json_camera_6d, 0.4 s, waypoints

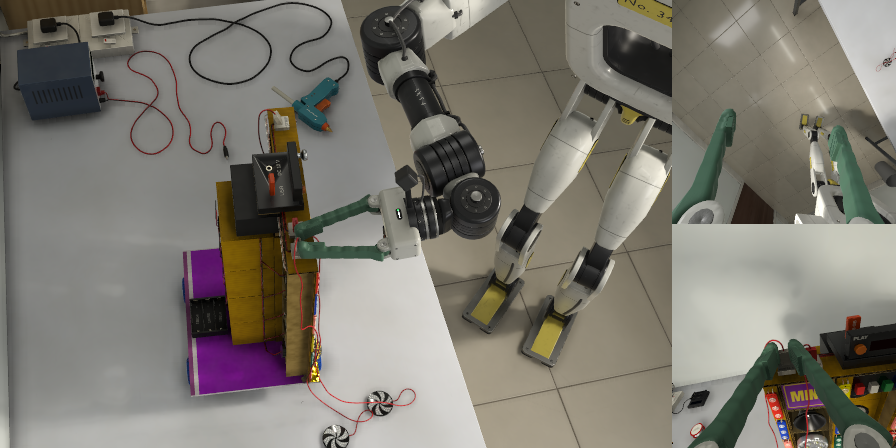R -45 24 1228, -98 18 1, -15 -84 52, 12. L 760 115 1006, -8 57 82, -85 -47 25, 124. Camera 1580, 5 -54 -84
{"right": {"position": [-0.045, 0.024, 1.228], "rotation": [-0.101, -0.515, -0.851, -0.153, -0.837, 0.525], "gripper": 0.012}, "left": {"position": [0.760, 0.115, 1.006], "rotation": [-0.527, 0.676, -0.515, -0.846, -0.473, 0.245], "gripper": 0.124}}

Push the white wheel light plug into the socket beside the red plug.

{"right": {"position": [-0.044, 0.021, 1.223], "rotation": [-0.125, -0.514, -0.849, -0.154, -0.835, 0.528], "gripper": 0.000}, "left": {"position": [0.759, 0.116, 1.006], "rotation": [-0.527, 0.676, -0.515, -0.846, -0.473, 0.245], "gripper": 0.124}}
